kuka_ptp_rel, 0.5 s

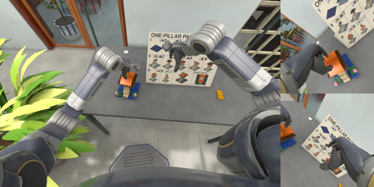R joints 56 71 -72 113 50 -88 45, 493 -213 232, 1 0 -100, 100 1 1, 47, tips 15 4 124, 15 89 125, 6 43 74, -10 40 66, -21 39 60. L joints 14 43 -53 94 20 -84 26, 531 14 140, 1 0 -100, -94 35 -1, 20, tips 15 -23 124, 15 -71 126, 6 -43 74, -10 -40 66, -22 -39 60. Torso joints 538. Base. Camera 101 -9 644, 51 -6 -86, -12 -99 0

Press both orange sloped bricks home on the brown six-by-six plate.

R: GRIP(47.5)
L: GRIP(13.0)
L: SET_thumb({thumb_x -0.4, thumb_y -4.7, thumb_z 0.0})
L: SET_index({index_x -0.2, index_y 3.9, index_z -0.5})
